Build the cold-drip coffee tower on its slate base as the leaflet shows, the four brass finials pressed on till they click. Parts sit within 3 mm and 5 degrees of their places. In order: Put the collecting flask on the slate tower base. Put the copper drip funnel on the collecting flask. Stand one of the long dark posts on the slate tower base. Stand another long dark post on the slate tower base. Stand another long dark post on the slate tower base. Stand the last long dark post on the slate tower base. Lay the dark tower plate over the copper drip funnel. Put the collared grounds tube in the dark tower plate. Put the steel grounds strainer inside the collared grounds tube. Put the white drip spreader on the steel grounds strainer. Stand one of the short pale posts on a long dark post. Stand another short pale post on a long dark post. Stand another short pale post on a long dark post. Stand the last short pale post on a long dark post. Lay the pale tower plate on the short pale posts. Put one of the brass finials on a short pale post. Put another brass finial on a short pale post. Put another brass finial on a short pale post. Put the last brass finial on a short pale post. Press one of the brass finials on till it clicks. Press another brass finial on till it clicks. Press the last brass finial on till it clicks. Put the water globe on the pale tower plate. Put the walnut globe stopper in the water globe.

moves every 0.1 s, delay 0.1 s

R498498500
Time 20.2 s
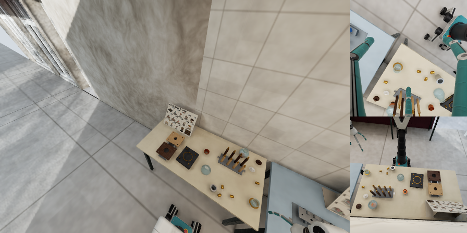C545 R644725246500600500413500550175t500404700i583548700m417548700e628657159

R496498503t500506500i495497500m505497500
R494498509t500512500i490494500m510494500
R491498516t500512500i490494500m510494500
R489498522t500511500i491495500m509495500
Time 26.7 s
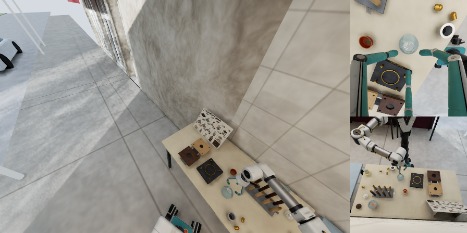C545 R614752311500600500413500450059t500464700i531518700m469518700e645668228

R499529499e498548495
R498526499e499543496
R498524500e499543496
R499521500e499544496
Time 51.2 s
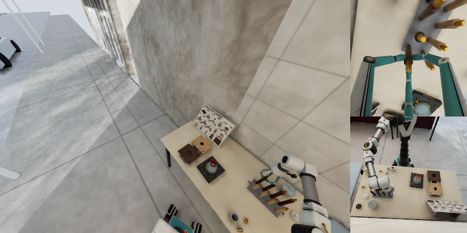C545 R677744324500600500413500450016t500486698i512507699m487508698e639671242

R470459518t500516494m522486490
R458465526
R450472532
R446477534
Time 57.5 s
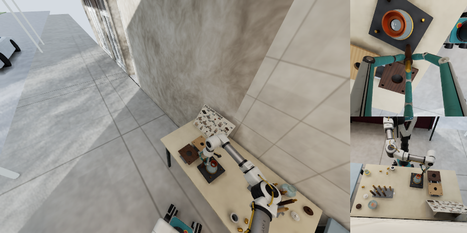C545 R564745357499600500413499450019t500483698i513507699m486508699e614672282

R499496500t500498500i502501500m499501500
R498486499t500494500i506503500m495503500
R498474500i506503500
R498463500i505503500
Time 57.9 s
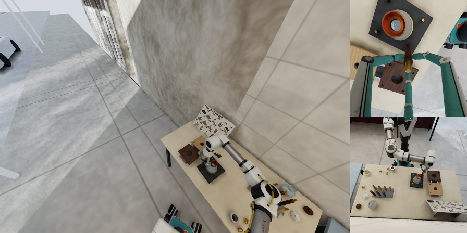C545 R564743357499600500413499450028t500479699i517509699m482510699e614670282

R499457499t500499501
R504452497t500499501
R512451494m499500501
R529461488
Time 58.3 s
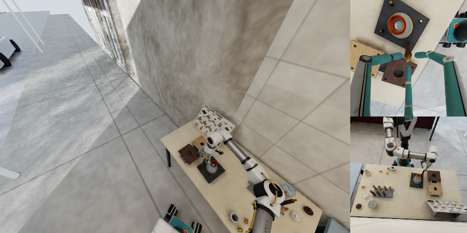C545 R565729356499600500413499450034t500476699i521512699m480512699e616663282

R544476482500500499500
R556490477i500500501
R560496476
R561500476
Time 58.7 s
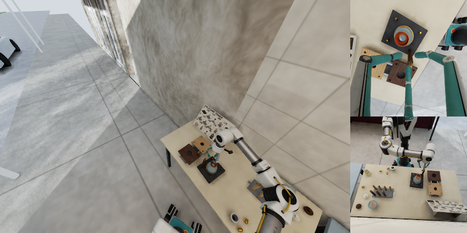C545 R581721351499600501413500450035t500476700i521512700m479512700e626660271

R560502476
R560502476
R560502476
R560502476
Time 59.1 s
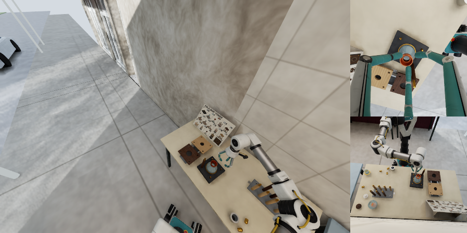C545 R602722343499600501413499450035t500476700i521512700m479512700e634661258

R560503476
R560503477
R560502477
R560502476
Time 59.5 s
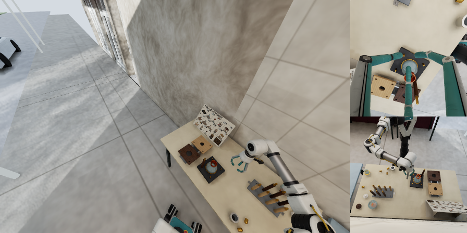C545 R624723335499600500413499450035t500476700i521512700m479512700e640661246

R560501476
R560502476
R560502476
R561502476
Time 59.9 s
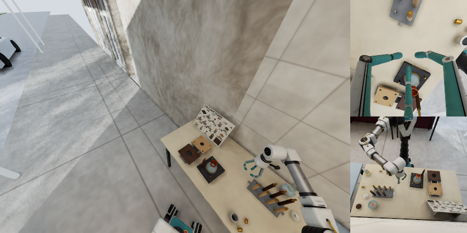C545 R645724327499600500413499450035t500476700i521512700m479512700e642661237

R561502476500500498500
R560501476
R560502476
R559502477
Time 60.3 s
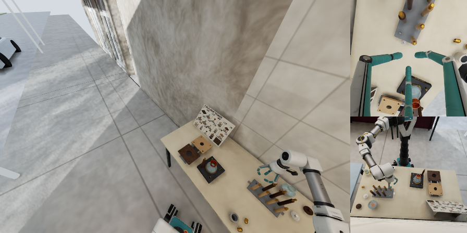C545 R666726319500600500413500450035t500476700i521512700m479512700e643661233

R556505478
R542511483
R525516489
R510513495
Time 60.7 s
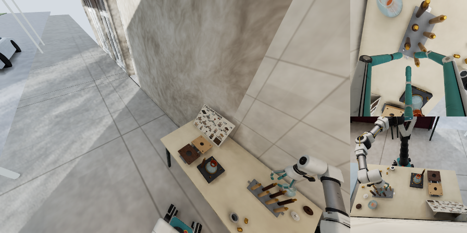C545 R685729313499600500413500450035t500476700i521512700m479512700e643662233

R502506498
hold
hold
R497507500
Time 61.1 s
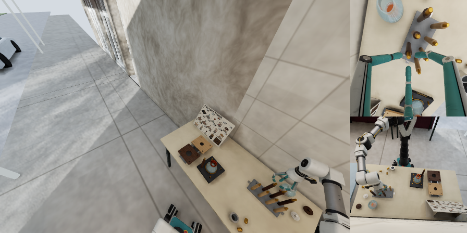C545 R686732312500600500413500450035t500476700i521512700m479512700e643662233

R497517500
R497528500
R498533500
R498532500
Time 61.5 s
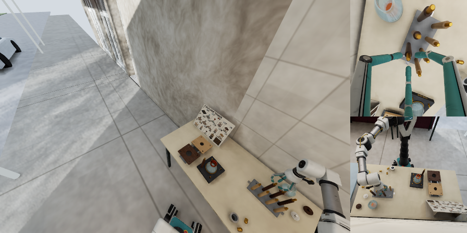C545 R686739312500600500413500450035t500476700i521512700m479512700e643666233

R498527500
R498516500
hold
hold
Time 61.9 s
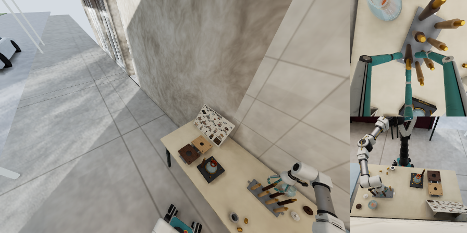C545 R686748312500600500413500450035t500476700i521512700m479512700e642669233

hold
Rt500503500i497498500m503498500
Rt500505500i495497500m505497500
Rt500505500i495497500m505497500
Rt500505500i495497500m505497500
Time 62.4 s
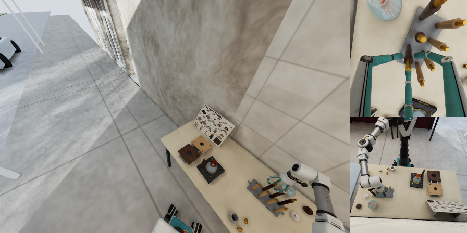C545 R686748312500600500413500450027t500480700i517509700m483509700e642669233

Rt500503499i496498498m504498498
Rt500511497i486492495m514492495
Rt500502499i497498499m503498499
Rt500507498i490495497m510495497
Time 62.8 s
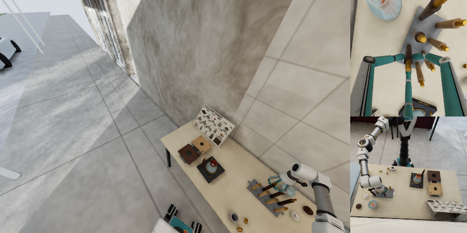C545 R686748312500600500413500450018t500484699i513507699m487507699e642669233

Rt500513495i483490493m517490493
Rt500516494i479488491m521488491
R498495499t500515495i481489492m520489492
R498485499i480489492m520488492
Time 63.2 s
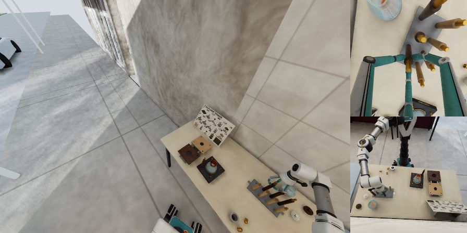C545 R686748312500600500413500450016t500485698i513507699m488507699e642669233

R497473501i480488492
R489465512
R478465524
R467474539499500500500e492489531
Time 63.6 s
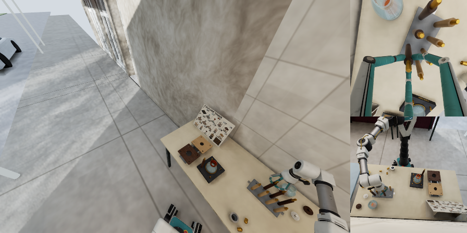C545 R683739316500600501413501450016t500485698i512507699m487507699e642666235

R460483547t500514496i481489492m519488492
R456490552
R454494553
R453495552t500513496i482489493m518489493
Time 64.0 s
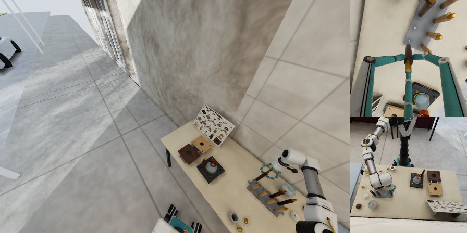C545 R669735333500600499413500450016t500485699i512507699m487507699e638663249

R452495550i483490493
R449495547t500512496m517490493
R447495544i484491493
R444495541i484491494m516490494
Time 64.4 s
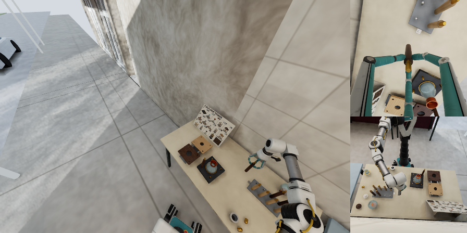C545 R653734349500600499413500450017t500485698i512507699m487507699e631663262

R441495538
R439495534
R437495530
R435495526t500511497i485490494m517490493
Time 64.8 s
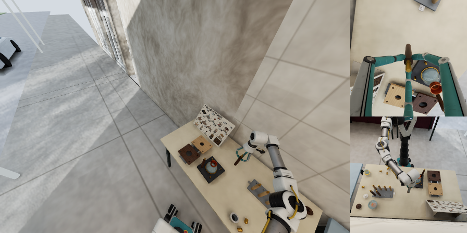C545 R633733361500600499413500450017t500485698i512507699m487507699e624662273

R434495523
R433495521m516490493
R433495520i485491495m515490494
R433496520
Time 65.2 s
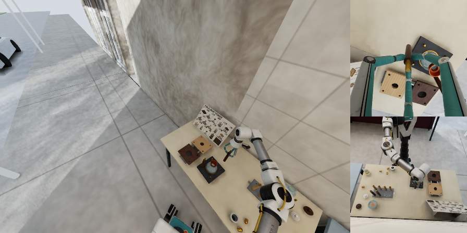C545 R610732369501600500413500450017t500485699i513507699m487507699e617663280

R436499519t500511497i486492495m515491495
R452507514t500510497i487492495m514492495
R470515508t500509497i488493495m513492495
R487514502t500508497i489494495m512493495
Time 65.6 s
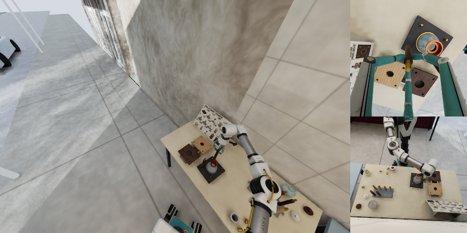C545 R593734374501600499413500450017t500484699i513507699m487507699e610664287

Rt500508498i490494496m511493496
R498501499
Rt500510497i488493495m513492495
hold
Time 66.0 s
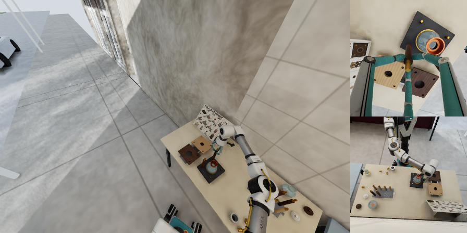C545 R592737375500600500413500450017t500484699i513507699m487507699e609665287

Rt500509497i489493496m512493495
R498499498501500500500
R498500497502500501500
R498502497
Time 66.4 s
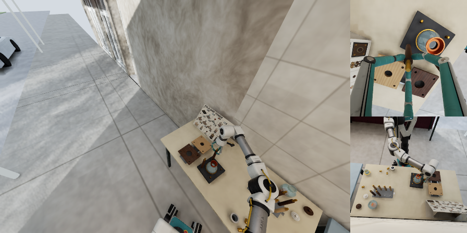C546 R592737374500600501413500450017t500484699i513507699m487507699e610665286

R499504498
R498505499
R498505500
R498505500
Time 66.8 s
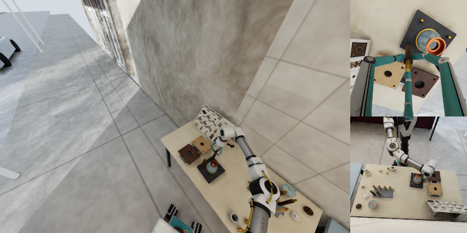C545 R592739374499600501413500450017t500484699i513507699m487507699e611667286

R498505499
R498506499
R498506499
R499505500
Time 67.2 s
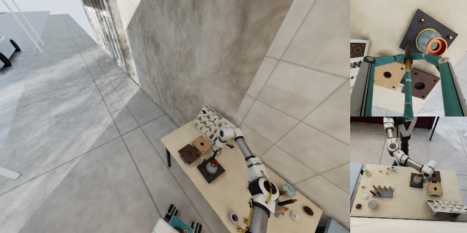C545 R592742374499600501413500450017t500484699i513507699m487507699e611668286

R499505500
R499505500
R498505499
R498505499
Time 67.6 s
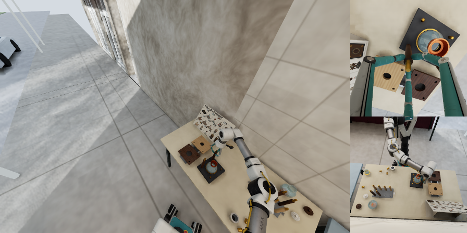C545 R592744374499600501413500450017t500484699i513507699m487507699e610669286

R498505499
R499504499
Rt500510497i488493495m512492495
Ri486493495m513491495
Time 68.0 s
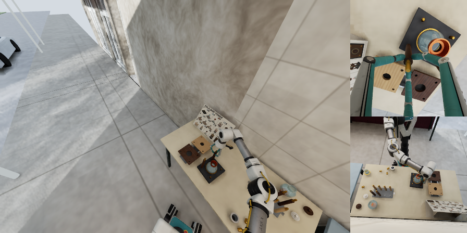C545 R592745375499600502413500450017t500484699i513506699m487507699e611670286

R499499500t500512496i485492494m515490494
hold
hold
R498499499
hold
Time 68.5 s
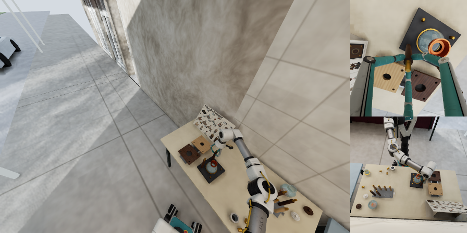C545 R592745375499600501413500450017t500485699i512507699m487506699e610670286

hold
R499500499t500508498i491494497m510494496
Rt500502499i498499499m502498499
Rt500499500i501500500m499500500
Rt500498500i501501500m499501500
Rt500498500i502501500m499501500
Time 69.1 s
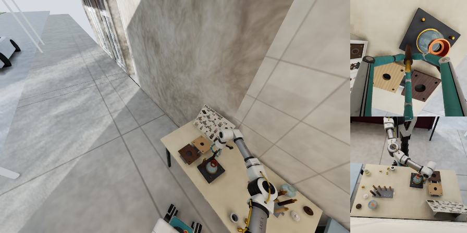C545 R592745374499600501413500450020t500483699i514507699m485507699e611670286

R499495499t500498500i502501500m498501500
R498485499t500495500i506503500m495503500
R498473499i505503500m495503500
R498463500i504503500m496503500
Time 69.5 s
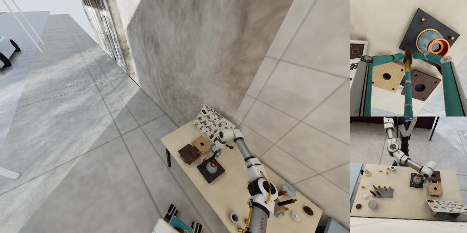C545 R592742374499600501413500450031t500478699i519510699m481510699e611668285

R498455500
R499448499
R502443496t500499501
R515450486
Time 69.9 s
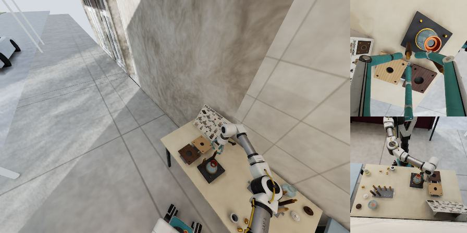C545 R592725374499600502413500450034t500477699i520512699m479512699e611660286

R531462475
R545478466
R551490461
R552498460
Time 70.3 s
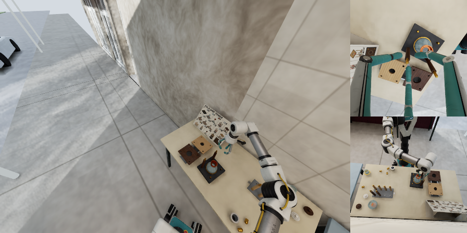C545 R606716364499600502413500450035t500476700i520512699m479512699e622656276

R552503459
R552504460499500499500
R552505460
R552506460
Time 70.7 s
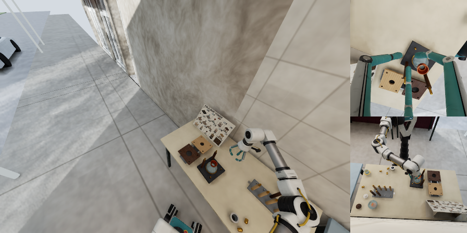C545 R624717351500600502413501450035t500476700i520512699m479512699e632657262

R552506460
R552506460
R552506460
R552506460
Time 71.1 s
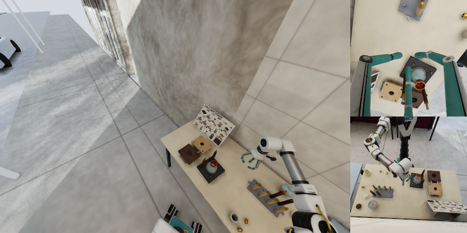C545 R643720337500600501413500450035t500476700i520512699m479512699e639659248

R552505460
R552505460
R552505460
R552505460
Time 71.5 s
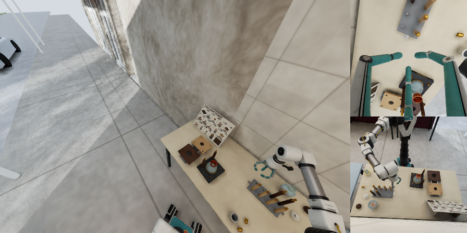C545 R661723324500600501413500450035t500476700i520512699m479512699e642660236

R552505460
R552505460
R552506460
R552507461
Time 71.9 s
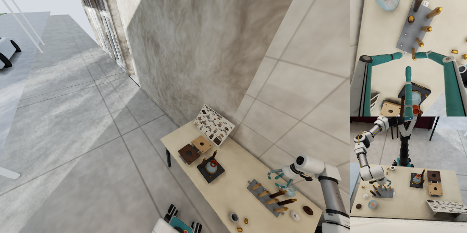C545 R680725311499600501413500450035t500476700i520512699m479512699e644660228

R549509463499500499500
R536513472
R521517482
R508514492
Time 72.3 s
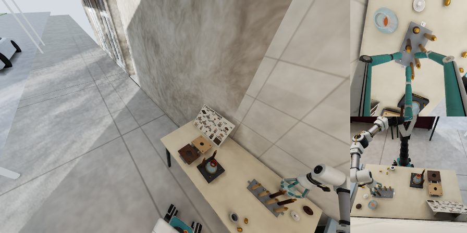C545 R694730300500600500413500450035t500476700i520512699m479512699e644661225

hold
hold
hold
hold
hold
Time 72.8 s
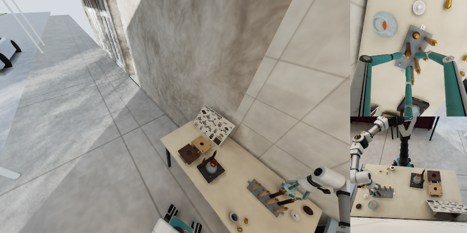C545 R695732300500600500413500450035t500476700i520512699m479512699e644662225

R498507501
R498516502
R498527502
R498532501
R498531499
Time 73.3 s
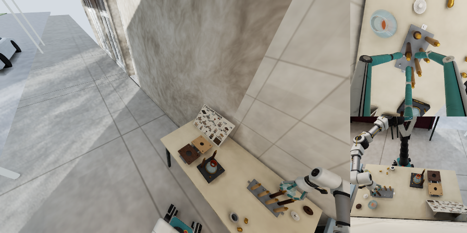C545 R695739300500600500413500450035t500476700i520512699m479512699e644666226

R499526499
R499516499
hold
hold
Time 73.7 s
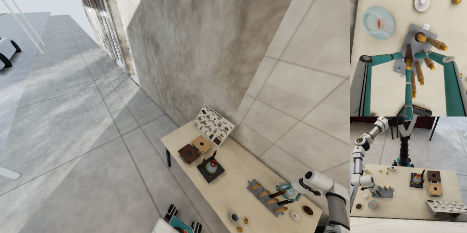C545 R695748300500600500413500450035t500476700i520512699m479512699e643669226

hold
Rt500503500i498499500m502499500
Rt500506500i496498500m504498500
Rm504498500
Rt500506500i496498500m504498500
